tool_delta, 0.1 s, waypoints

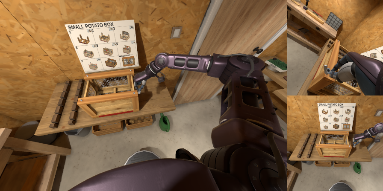R -24 421 347, -7 99 -8, -100 -7 0, 0, tips 14 36 104, 15 47 105, 6 38 53, -8 36 47, -18 35 43. Base. Head -11 54. Camera 701, 0 81 58, 100 0 0

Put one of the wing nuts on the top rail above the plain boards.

R489522499504493465501t502510496i501490496m500500500r500499501l500499501 B500500500
